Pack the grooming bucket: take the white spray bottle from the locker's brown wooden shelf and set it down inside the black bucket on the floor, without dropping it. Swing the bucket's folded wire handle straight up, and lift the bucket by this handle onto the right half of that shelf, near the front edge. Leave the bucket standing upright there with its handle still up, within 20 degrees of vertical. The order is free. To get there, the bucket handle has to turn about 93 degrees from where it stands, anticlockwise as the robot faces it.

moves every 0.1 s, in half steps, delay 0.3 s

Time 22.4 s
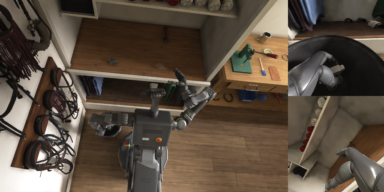C564 R579765416412487545545502589096t515488623i521606624m504606625r487607622l472604602e663813408 L462999399555582514522501403038t515480625i521427625m504427626r487426622l473424609e433895373

hold
hold
hold
hold
L500492498t500502500i500498500m500498500r500498500l500498500
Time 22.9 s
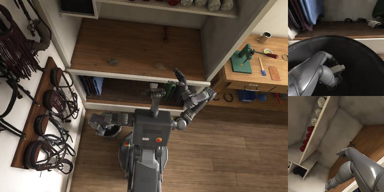C564 R579765416412487545545502589096t515488623i521606624m504606625r487607622l472604602e663813408 L462999399555582514522501403038t515480625i521427625m504427626r487426622l473424609e433895373

L500484498e491488506
L500466500e481472507
L502452500t500501500i500499500m500498500r500499500l500498500e471458505
L500436502500506502500t500507500i500494500m500493500r500493500l500494500
L502428500497512504500t500509500i500491500m500491500r500491500l500492500
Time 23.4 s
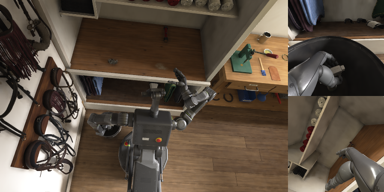C564 R579765416412487545545502589096t515488623i521606624m504606625r487607622l472604602e663813408 L462999399555582514523501403041t515482625i521425626m504425626r487424622l473423609e431892374

L499424504497520508500
L502428502494526511500l500496500
L502434502494532513500
L504440503492534513500
L507448505491536515500
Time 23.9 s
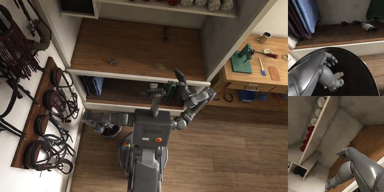C564 R579765416412487545545502589096t515488623i521606624m504606625r487607622l472604602e663813408 L462987399552585505510499401059t515490625i521416626m504416626r487416622l473414609e421873373

L511454508491536515500
L517462507491536515500
L523470508491536515500
L528478511491536515500
L531482510491534515500
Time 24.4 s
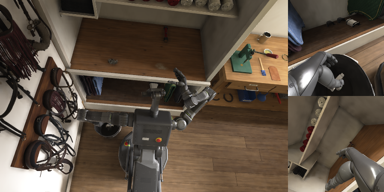C564 R579765416412487545545502589096t515488623i521606624m504606625r487607622l472604602e663813408 L463975399538591484479491403060t515491625i521416626m504416626r487415622l473413609e417858370

Re500504500 L531486510494530513500e501498518
Re502504502 L527490507494528511500e503498529
R501498496 L525490508494528511500e502502533
R502502500500500500500 L527492507492530513500e505508531
L533492508492532513500
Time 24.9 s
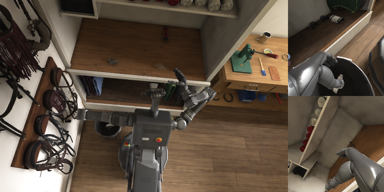C564 R579764416412487545545501589096t515488623i521606624m504606625r487607622l472604602e663813408 L470971402519593469454481413060t515491625i521416626m504416626r487415622l473413609e417855373

R501496494 L537492509491536515500
L535494508491536515500t500503500i500497500m500497500r500497500l500497500
L535496510491536515500t500505500i500495500m500495500r500495500l500498500
L535498508491536515500l500498500
R502498500 L535498508491536517500l500498499
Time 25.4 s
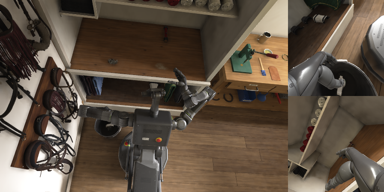C564 R579765416412487545545501589096t515488623i521606624m504606625r487607622l472604602e663813408 L477970403497592460434468432061t515491625i521415626m504415626r487415622l473412609e419858382

L535500508493536515500
L535502508493536515500e536522571
L532504506491534515500l499497499
L529504507492530513500
L524502504494524511500
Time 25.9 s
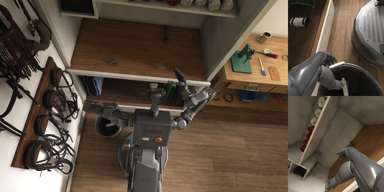C564 R579765416412487545545501589096t515488623i521606624m504606625r487607622l472604602e663813409 L485970405471586459421454459069t515495625i521411626m504411626r487411622l473412609e426864397

L518500503497516508500
R501498496 L510500502499510504500
hold
hold
hold
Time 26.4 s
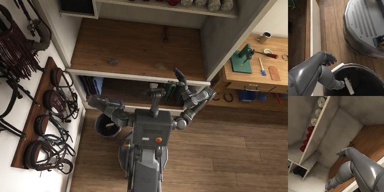C564 R579765416412487545545501589096t515488623i521606624m504606625r487607622l472604602e662813409 L489971407456581462419446476069t515495625i521411626m504411626r487411622l473411609e434867408

hold
Lt501500500i500499500
Lt520489501i501490498m500494500r500498500
Lt547465492i503470491m500479500r500487499l498495498
Lt554441475i504461484m500460494r498468493l494484493
Lt531427458i504464479m500447478r497461487l491476486
Lt493433456m500460477r497467483l490474482
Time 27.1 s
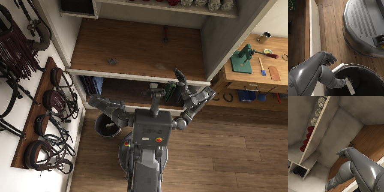C564 R579765416412487545545501589096t515488623i521606624m504606625r487607622l472604602e662813409 L489971406456581462419446477068t539483625i522397623m504402626r487406622l473410609e434868408

Lt481458472i501490492r497478484l492479481
Lt486483489i501496496
Lt495497499i500508505m500503503r499496496l498496495
Lt501502502i498530512m501523514r501511508l501504503
Lt505504503i497548507m501548515r503536515l504521512
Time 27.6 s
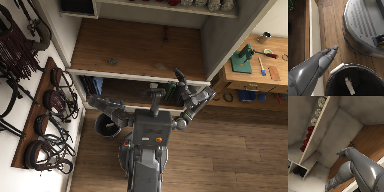C564 R579765416412487545545501589096t515488623i521606624m504606625r487607622l472604602e662813409 L489971406456581462419446477028t559397574i526360601m504348603r483358601l460378586e434868408

Lt504505504i498545496m501557503r503551507l506539509
Lt504505503i499525493m500538496r503545498l506542500
Lm500516495r502527492l504529492
Lt502502501i500503498m500507496r501511495
Lt501501501m500504497l500505497
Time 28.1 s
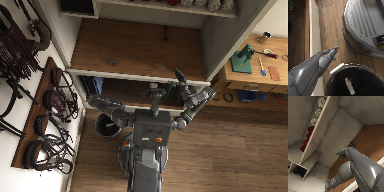C564 R579765416412487545545501589096t515488623i521606624m504606625r487607622l472604602e662813409 L489971406456581462419446477000t562402578i523416607m505409615r486410611l467418598e434868408

L500502498
L498514498
L497530495
L493556493
L489578492
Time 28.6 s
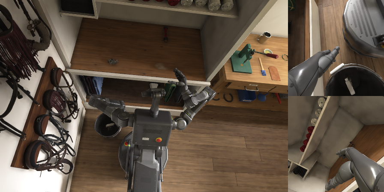C564 R579765416412487545545501589096t515488623i521606624m504606625r487607622l472604602e662813409 L489973406456581462419446477000t564404580i523419605m505416611r487421606l468432592e434868408

L488586490e532548512
L488582490
L487568492
L483552491500500500500e514536490
L479530490e499522482
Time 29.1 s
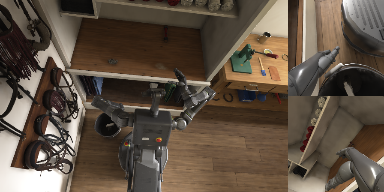C564 R579765416412487545545501589096t515488623i521606624m504606625r487607622l472604602e662813409 L487992405456581462420445477000t564404580i523419605m505416611r487421606l468432592e441879410

L478510488e489508480
L481490491
L489474494
L494458497
L498448500
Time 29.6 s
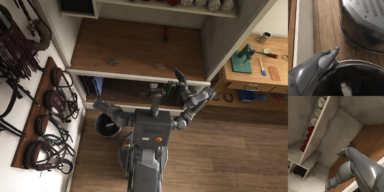C564 R579765416412487545545501589096t515488623i521606624m504606625r487607622l472604602e662813409 L482999402456581461420445477000t564404580i523419605m505416611r487421606l468432592e440883406

L498442500
L496440497
L491438494500500502500l501500499
L481440491497500506500
L468442484494500509500
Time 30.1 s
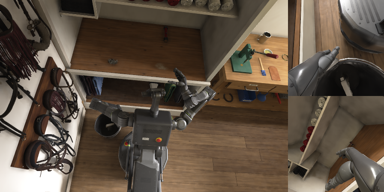C564 R579765416412487545545501589096t515488623i521606624m504606625r487607622l472604602e663813409 L481986402456581462419445477000t564404580i523419605m505416611r487421606l468431592e433875403

L457442478494500511500
L452446475494500513500
L448446474493500517500
L448450474493500517500l499501500e481466472
L446452474491500517500e481468468
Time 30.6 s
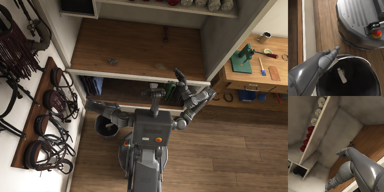C564 R579765416412487545545501589096t515488623i521606624m504606625r487607622l472604602e663813409 L470970397449575459425438479000t564404580i523419605m505416611r487421606l469431591e426865395

L444458474491500517500e481478458
L440462471491500517500
L440468469493500517500
L444472474493500515500
L451474477490500512500
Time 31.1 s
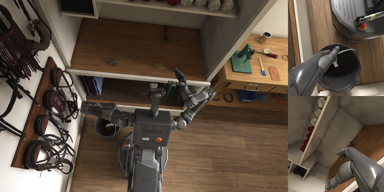C564 R579765416412487545545501589096t515488623i521606624m504606625r487607622l472604602e663813409 L457960391440565454434427484000t564404580i523419605m505416611r487421606l468432591e420857385

L461474481486500508500
L474470487489502504500
L483462493492502501500l500499500
L494452499496500499500l501500500
L500446500
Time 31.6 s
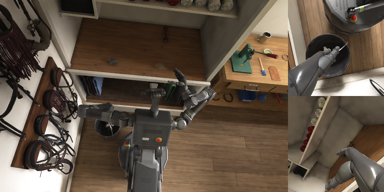C564 R579765416412487545545501589096t515488623i521606624m504606625r487607622l472604602e663813409 L445953385434555449440420491000t564404580i523419605m505416611r487421606l468431591e417853377

L502446498i500502500l501501500
L502450500
L502460500i500502500l500502500
L502472500i500502500
hold
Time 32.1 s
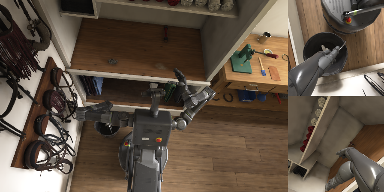C564 R579765416412487545545501589096t515488623i521606624m504606625r487607622l472604602e663813409 L444941385434554448440420493000t564404580i523419605m505416611r487421606l468430591e416849369

Li500503499
L502496500500500498500
Ll501502500
hold
L502494498
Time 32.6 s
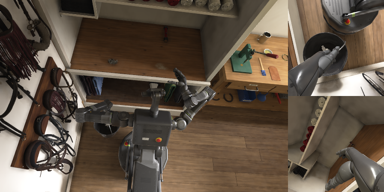C564 R579765416412487545545501589096t515488623i521606624m504606625r487607622l472604602e663813409 L444939385434554448441420493000t564404580i523420605m505416611r487421606l468431591e416848368

Ll500501499
hold
hold
Li500501500
hold
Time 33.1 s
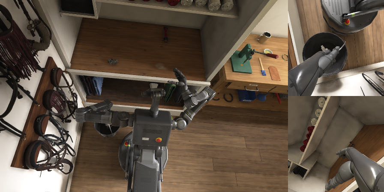C564 R579765416412487545545501589096t515488623i521606624m504606625r487607622l472604602e663813409 L444939385434553448440420494000t564404580i523420605m505416611r487421606l468432591e416848368

hold
hold
hold
hold
hold
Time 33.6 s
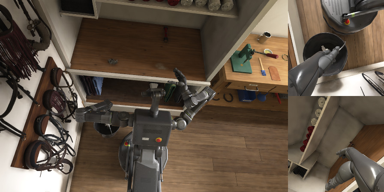C564 R579765416412487545545501589096t515488623i521606624m504606625r487607622l472604602e663813409 L444939385434553447441420494000t564404580i523420605m505416611r487421606l468432591e416848368

hold
hold
hold
Ll501500500
hold
